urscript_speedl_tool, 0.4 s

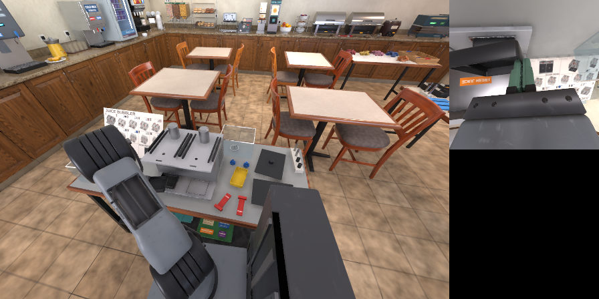R -398 675 484, -2 83 55, -100 0 -4, 2. Base. Head -83 43. Camera 1530, 0 68 73, 100 0 0

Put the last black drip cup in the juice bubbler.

speedl(in_tool([0.076, -0.209, -0.032, 0.13, -0.04, 0.21]), a=5)
rq_move(255)
set_base([0.000, 0.000, 0.000])
set_head([0.00, 0.00])
